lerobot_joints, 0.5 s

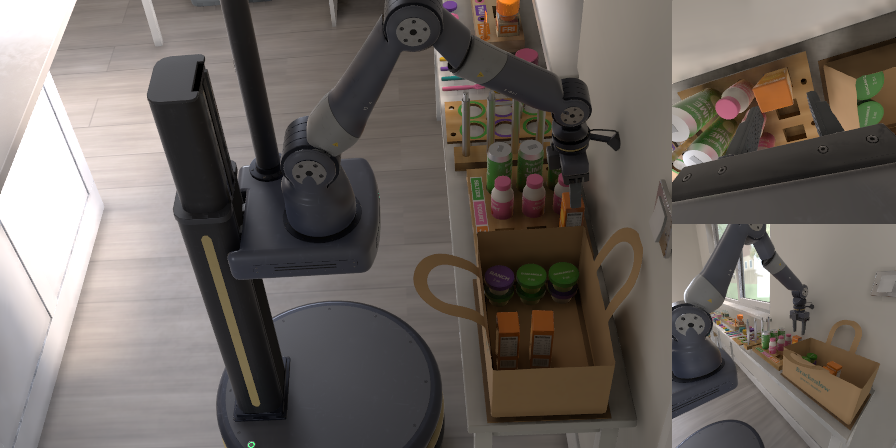R joints 3 40 81 0 53 -3, 564 -25 166, 10 0 -100, 0 -100 0, 55. Torso joints 497. Base. Camera 257 -1338 1468, -9 69 -72, 99 2 -11
{"j1.pos": 3.0, "j2.pos": 39.8, "j3.pos": 81.4, "j4.pos": 0.1, "j5.pos": 53.2, "j6.pos": -3.0, "grip.pos": 50, "t1.pos": 497.2, "forward.pos": 0.0, "left.pos": 0.0, "turn_left.pos": 0.0}

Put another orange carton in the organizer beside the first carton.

{"j1.pos": 17.6, "j2.pos": 33.1, "j3.pos": 87.0, "j4.pos": 0.7, "j5.pos": 56.8, "j6.pos": -17.5, "grip.pos": 53, "t1.pos": 497.2, "forward.pos": 0.0, "left.pos": 0.0, "turn_left.pos": 0.0}
